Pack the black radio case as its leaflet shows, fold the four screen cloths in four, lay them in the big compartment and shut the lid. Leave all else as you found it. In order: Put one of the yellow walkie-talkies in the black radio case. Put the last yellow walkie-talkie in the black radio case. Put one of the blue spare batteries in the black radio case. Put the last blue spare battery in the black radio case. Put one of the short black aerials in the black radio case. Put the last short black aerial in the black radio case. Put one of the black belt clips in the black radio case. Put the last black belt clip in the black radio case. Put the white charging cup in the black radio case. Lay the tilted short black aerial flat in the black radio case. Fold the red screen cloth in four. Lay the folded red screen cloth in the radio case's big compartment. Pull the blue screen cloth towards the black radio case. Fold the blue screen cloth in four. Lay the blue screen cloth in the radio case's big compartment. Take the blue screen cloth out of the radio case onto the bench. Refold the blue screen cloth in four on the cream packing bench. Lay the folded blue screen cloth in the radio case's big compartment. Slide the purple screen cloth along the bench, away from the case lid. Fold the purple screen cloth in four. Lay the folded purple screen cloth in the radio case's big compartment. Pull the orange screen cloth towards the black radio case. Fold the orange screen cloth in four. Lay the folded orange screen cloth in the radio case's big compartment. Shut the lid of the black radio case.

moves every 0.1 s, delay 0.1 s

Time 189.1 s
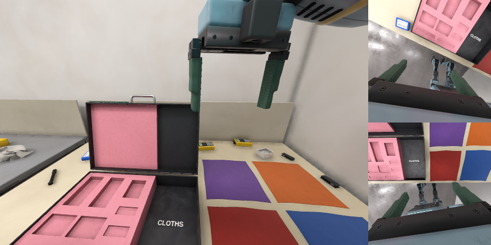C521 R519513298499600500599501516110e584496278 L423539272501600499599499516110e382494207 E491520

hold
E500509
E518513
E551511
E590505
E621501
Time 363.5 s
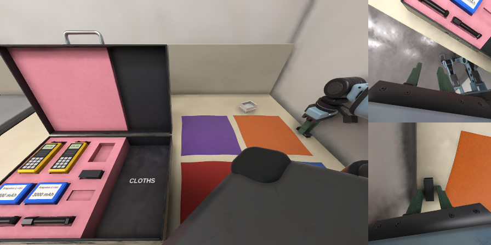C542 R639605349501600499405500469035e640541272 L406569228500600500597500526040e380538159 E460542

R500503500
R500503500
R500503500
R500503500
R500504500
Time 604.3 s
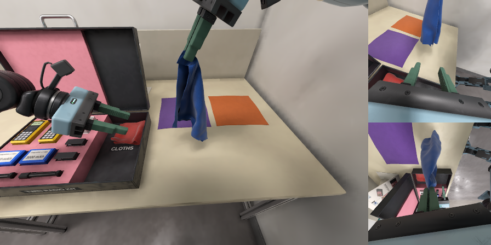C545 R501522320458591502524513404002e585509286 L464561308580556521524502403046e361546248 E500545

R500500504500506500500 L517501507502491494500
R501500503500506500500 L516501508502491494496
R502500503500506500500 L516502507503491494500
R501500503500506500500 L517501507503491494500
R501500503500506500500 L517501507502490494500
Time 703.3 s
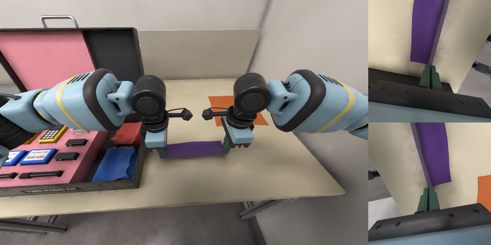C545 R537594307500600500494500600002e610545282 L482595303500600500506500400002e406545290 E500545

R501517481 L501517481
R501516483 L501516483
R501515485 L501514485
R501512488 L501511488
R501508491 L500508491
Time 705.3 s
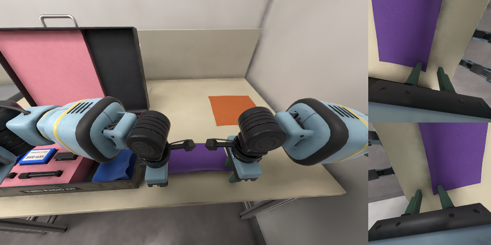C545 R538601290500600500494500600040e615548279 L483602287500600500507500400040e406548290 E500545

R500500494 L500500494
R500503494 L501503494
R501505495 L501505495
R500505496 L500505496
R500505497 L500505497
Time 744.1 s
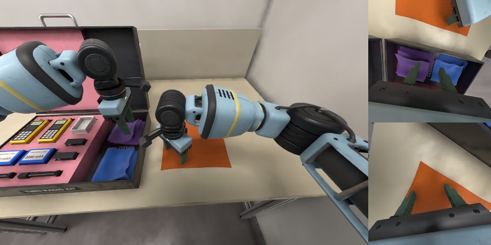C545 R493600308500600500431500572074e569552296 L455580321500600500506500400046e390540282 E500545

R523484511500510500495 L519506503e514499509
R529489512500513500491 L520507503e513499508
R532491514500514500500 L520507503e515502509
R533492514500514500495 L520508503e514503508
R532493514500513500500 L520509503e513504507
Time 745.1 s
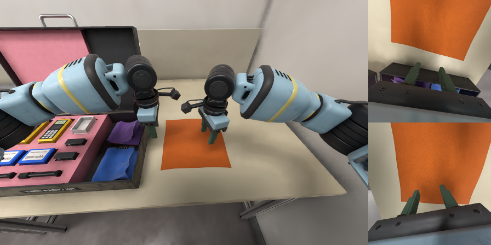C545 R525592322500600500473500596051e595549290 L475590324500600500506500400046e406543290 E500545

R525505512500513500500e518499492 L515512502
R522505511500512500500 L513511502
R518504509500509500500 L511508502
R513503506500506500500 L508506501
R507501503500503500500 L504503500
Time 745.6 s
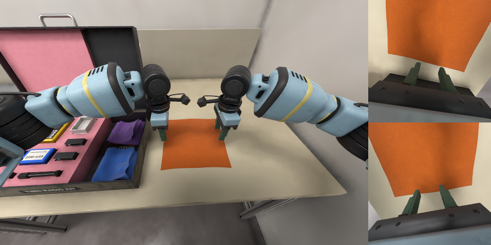C545 R536594328499600500492500600048e602549287 L482595325500600500506500400046e412545292 E500545

hold
hold
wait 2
R501504500500501499500 L501505501
R502509500500502499500 L502510502500501499500
R502515500500502500500 L502516502500502499500
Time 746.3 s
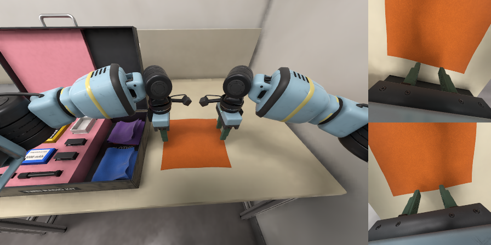C545 R536595328500600500494500600048e602550287 L482596325500600500506500400046e412547293 E500545

R503518500500502500500 L502518502501502500500
R502515499 L502516501
R501510500 L501511500
R500505500 L500505500
hold
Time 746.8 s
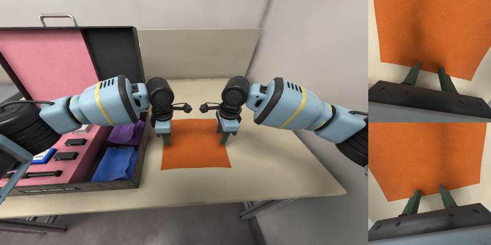C545 R537603328500600500496500600048e602553286 L483604325500600500504500400046e413550292 E500545

hold
R500500500
R500501500 L500501500
R500503500 L500503500
R500504500 L500504500
R500503500 L500504500
R500503500 L500504500
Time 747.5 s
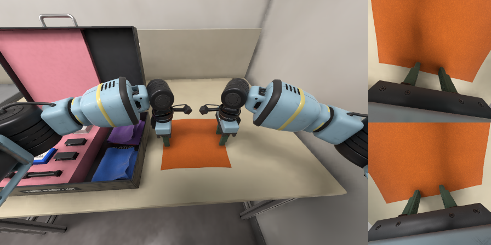C545 R537604328500600500496500600048e602554286 L483605326500600501504501400046e413551292 E500545

R500504500500500500497 L500504500
L500505500499500500497
R500504500500500500495 L500505500499500500493
L500504500500500500500
R500503501500501500495 L500504501501500500495
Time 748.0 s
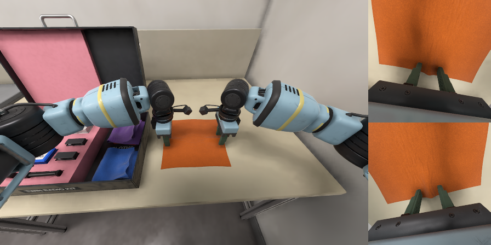C545 R537604328500600500496500600040e602554286 L483606326500600500504500400040e413552293 E500545

hold
R500503501500500500494 L500504501500500500495
hold
L499503500
R500504500
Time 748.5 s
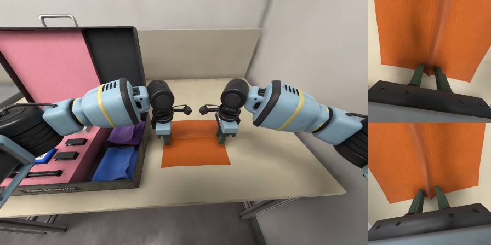C545 R537604328500600500496500600029e602554286 L483606326501600500504500400030e413552293 E500545

R500504500500500500496 L500504501500500500495
R501503500
R501503501500500500494 L500504501500500500495
hold
hold
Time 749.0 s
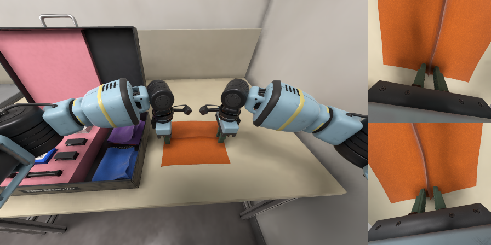C545 R537604328500600500496500600020e602554286 L483606326501600500504500400020e413552293 E500545

R500504500
R500504500500500500495 L499504500500500500495
hold
R500503501500500500493 L500504500500500500492
R501503501500500500493 L500504500500500500492
R501503501500500500495 L500504501500500500495
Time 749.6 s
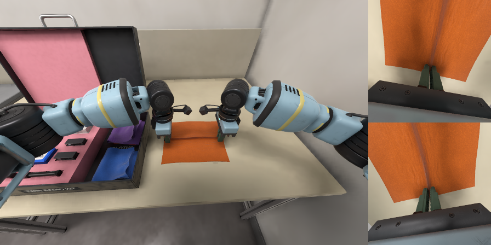C545 R537604328500600500496500600006e603554286 L483606326501600500504500400005e413552293 E500545

hold
R500504500
L499504500
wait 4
R499498500 L499498500500500501500
R498492500 L497492499
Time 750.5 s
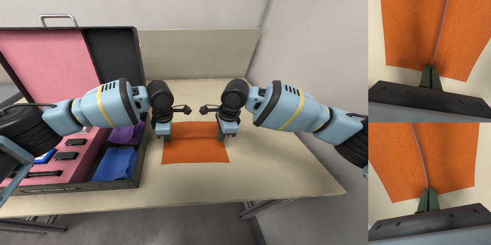C545 R537604328500600500496500600002e602554286 L483606326501600500504500400002e413551292 E500545

R497484501500499500500 L497484499500499500500
R497478501500498500500 L496478498
R496476501 L495475498500499501500
R496475501500499500500 L495475499
R497475501500499499500 L497475499499499501500
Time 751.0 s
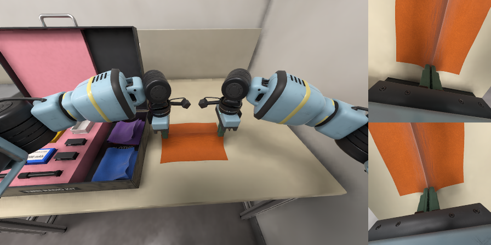C545 R535594328500600500494500600002e601549288 L481595325500600501505501400002e411546292 E500545

R498474502 L498474499
R499474502 L499474500
R500475501e498484501 L499474501e501484500
R500475500e499479500 L500475500e501484500
R500477498e500477499 L500477498e501488500
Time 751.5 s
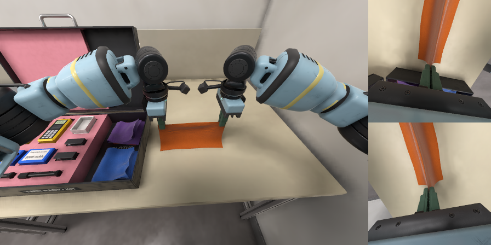C545 R535580329501600500494500600002e599541289 L480581325499600500506500400002e412539292 E500545

R500487493e503486498 L500487493e499493499
R501498488e507495496 L500497489
R502508484499499500500e509505496 L501507485
R502515482e511509495 L502515482
R501517481 L501518481
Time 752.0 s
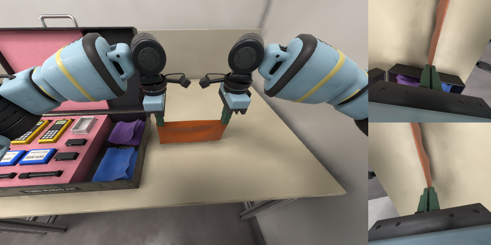C545 R535577323501600500493500600002e602539287 L481578319499600500506500400002e410538292 E500545

R501516481 L501517481
R501518480 L501518481
R501518481 L501518481
R501518482 L501518481
R501518481 L501518481
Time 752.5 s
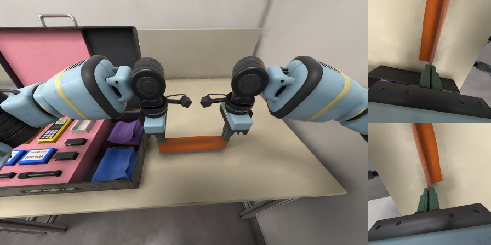C545 R536587313501600500493500600002e607544284 L481588309499600500506500400002e407544291 E500545

R502518481 L501518482
R502517481500500501500 L501518481
R501517481 L501518481
R501517481 L501518482
R501516482e505505496 L501517483e499506499
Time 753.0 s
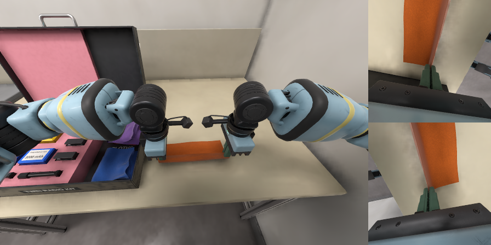C545 R536597302500600500493500600002e611550281 L482598299499600500506500400002e405550290 E500545

R501514485 L501514485
R501511488 L501511488
R501508491 L501508491
R500504496
R500502499 L500502499
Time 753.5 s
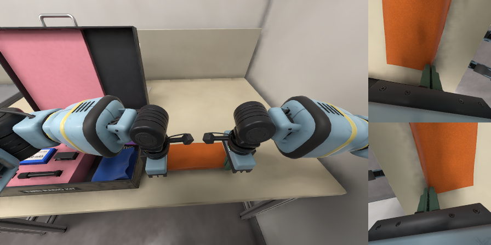C545 R537603296500600500493500600002e613551280 L482604292499600500506500400002e405552290 E500545

hold
hold
R500500499500500500510 L500499498500499500510
R500499497500500500518 L500499497501499499518
R500499495 L501499495
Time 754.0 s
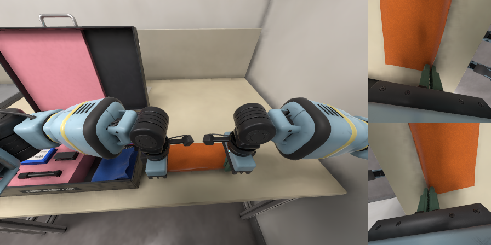C545 R537603295500600500493500600013e613552280 L482604291499600500507500400019e405552289 E500545

R500499493500500500514 L501499494500500500513
R501499493 L501499493
R501499493500500500506 L501499493500500500507
R500498494 L500498494
R500496495 L500497495
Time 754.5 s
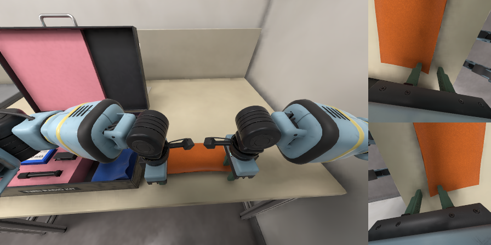C545 R537602292500600500493500600040e613551279 L483603288500600500507500400040e405552290 E500545

R500495497 L500495496
R500495497 L501494497
R500497496 L501497496
R501500494 L500500494
R501503494 L500503494
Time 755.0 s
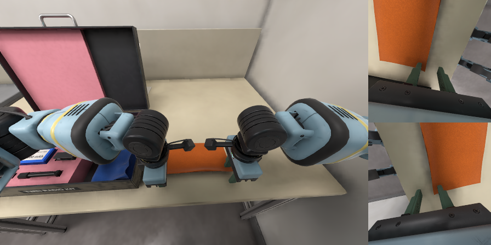C545 R537600289500600500493500600040e614551279 L483601286500600500507500400040e406552290 E500545

R500505495 L500505494
R500505496 L501506495
R500505496 L500505497
R500505497 L500504498
R500504498 L500504499
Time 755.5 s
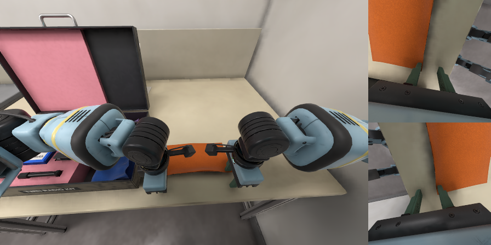C545 R537603287500600500493500600040e614552278 L483604283500600500507500400040e406553290 E500545

hold
hold
hold
R500491501500503500500 L499491500500497500500
R500483502500506500503 L498482501500495500503
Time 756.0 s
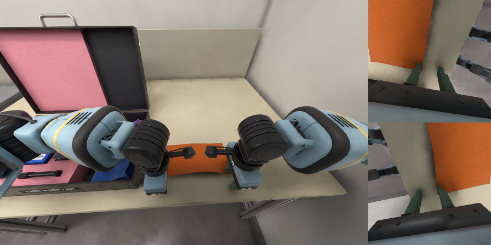C545 R537603286500600500494500600040e614552278 L483604283500600500507500400040e406553290 E500545

R500480504500509500500 L496476502500492500503
R500481505500512501500 L494476503499489500500
R500486506500515501500e501490500 L491480505499486500500
R500492507500516500500e500492501 L488484507500484500500
R499495507499517500500 L487487507500483500500
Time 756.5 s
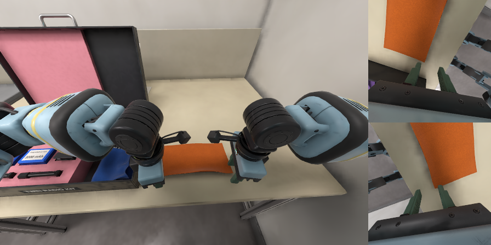C545 R537594289499600500516500599043e614547279 L480593285500600500527500404043e402547289 E500545

R499497507499517501500 L487489507500483500500
R499497508500517501500 L487488508500483500500e488490494
R500497508500516500500 L487488508500483500500e486489493
R499496507500516500500 L486489507500483500500
R499497507500517500500 L486489507500483500500
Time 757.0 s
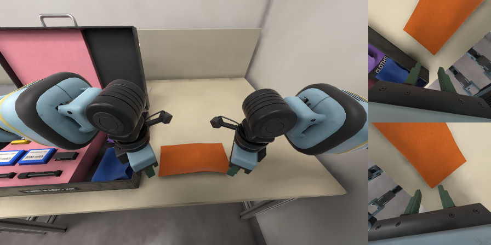C545 R537592293499600500545501589043e613546280 L473587289500600500557500418043e395543285 E500545

R499498507499517501500 L487490507500484500500
R500498508499517501500 L486490507500483500500
R500500507500517500500 L484492507500483500500
R499501507500516500500 L482495507500483500500
R498503507499516501500 L480497506500483500500
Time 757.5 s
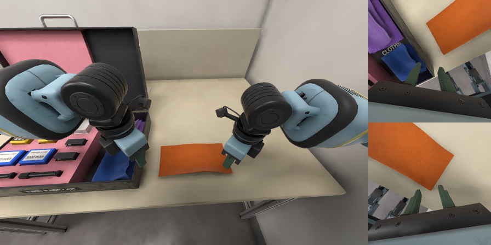C545 R537592297498600500571501570043e613547280 L464582293500600500580500440043e388541281 E500545

R499504506499517501503 L480498506500484500503
R499504506500517500500 L480498506500484500500
R499504507500516500500e500499501 L480498506500483500500
R499504507499516501500e499499501 L480499506500483500500
R499503506499517501500e500501500 L480498506500483500500e485497487
